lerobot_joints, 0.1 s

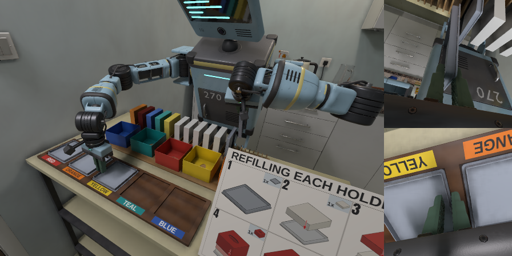R joints 110 36 -101 67 -89 76 31, 617 -296 832, 0 -2 -100, 0 -100 2, 13. L joints 122 39 -84 119 141 -98 94, 273 135 1065, -67 -4 -74, 12 -99 -5, 12. Torso joints 417. Base. Camera 948 252 1339, -78 -38 -49, -47 88 5
{"right_j1.pos": 110.0, "right_j2.pos": 35.6, "right_j3.pos": -100.9, "right_j4.pos": 66.6, "right_j5.pos": -89.4, "right_j6.pos": 75.5, "right_j7.pos": 31.4, "right_grip.pos": 12, "left_j1.pos": 121.5, "left_j2.pos": 39.3, "left_j3.pos": -84.3, "left_j4.pos": 119.4, "left_j5.pos": 141.5, "left_j6.pos": -98.3, "left_j7.pos": 94.4, "left_grip.pos": 11, "t1.pos": 417.4, "forward.pos": 0.0, "left.pos": 0.0, "turn_left.pos": 0.0}

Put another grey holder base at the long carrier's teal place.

{"right_j1.pos": 113.9, "right_j2.pos": 36.5, "right_j3.pos": -102.1, "right_j4.pos": 68.6, "right_j5.pos": -87.4, "right_j6.pos": 77.6, "right_j7.pos": 32.0, "right_grip.pos": 12, "left_j1.pos": 122.2, "left_j2.pos": 37.5, "left_j3.pos": -85.9, "left_j4.pos": 112.1, "left_j5.pos": 144.0, "left_j6.pos": -98.7, "left_j7.pos": 99.2, "left_grip.pos": 8, "t1.pos": 416.9, "forward.pos": -0.2, "left.pos": -0.1, "turn_left.pos": 0.0}
